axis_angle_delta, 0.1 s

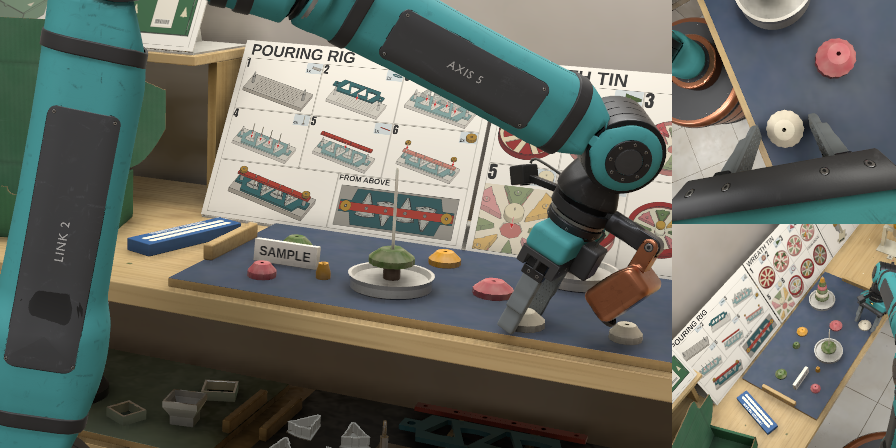R 376 -445 29, 9 38 -92, 97 -23 0, 67. Camera -841 -634 432, 92 32 -25, 34 -94 4

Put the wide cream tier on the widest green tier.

position: 0.0 0.0 0.0; rotation: -0.54 -0.84 0.00 0.4; gripper: 4.5
